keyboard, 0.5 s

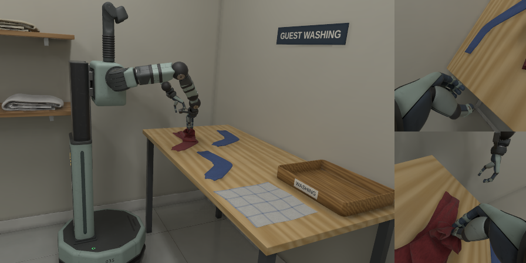R -28 470 1845, -1 100 -1, -17 1 98, 0, tips 11 33 105, 17 43 106, 2 42 105, -11 38 102. L -105 425 2142, 1 100 -1, -97 1 -23, 33, tips 13 -17 104, 18 -62 105, 3 -62 105, -10 -62 102. Base. Camera 548, 2 26 97, 100 -6 0

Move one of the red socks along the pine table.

R> a22 f44 w46 q12 L> a3 r3 w12
